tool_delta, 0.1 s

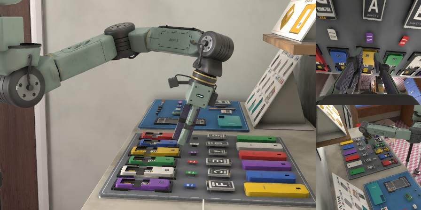R 67 311 1200, -32 95 0, -1 0 -100, 25. Base. Camera 369, 0 19 98, 100 -1 0

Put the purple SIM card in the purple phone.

R528502496499503497500 B500500500
